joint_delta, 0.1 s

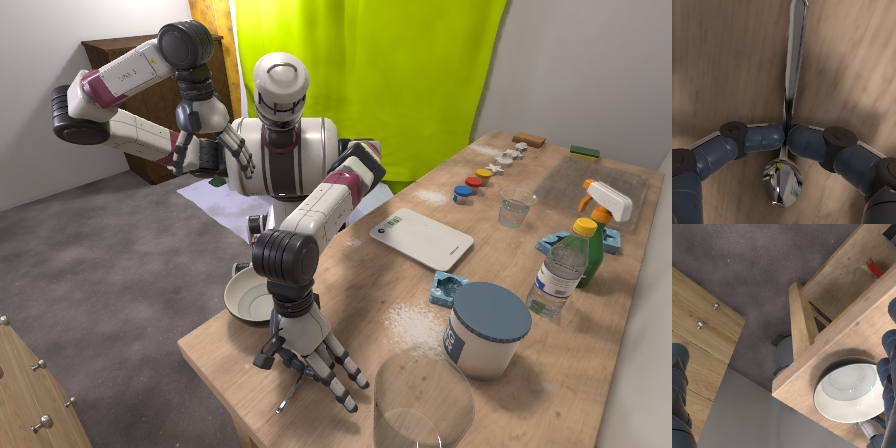R joints 169 31 101 97 -47 -114 -11, 511 -120 221, 0 0 -100, 0 100 0, 126, tips 0 -75 145, 23 74 147, 0 74 147, -23 74 147. L joints 152 -7 46 30 -47 -84 83, 855 70 7, 16 8 -98, -55 -82 -15, 1, tips 0 11 130, 23 -103 129, 0 -8 132, -23 -99 133. Torso joints 8. Camera 1181 98 554, -81 5 -59, 5 100 1

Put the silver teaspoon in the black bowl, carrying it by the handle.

L501499500497501497499499t500499497i500505504m500505496r500500499
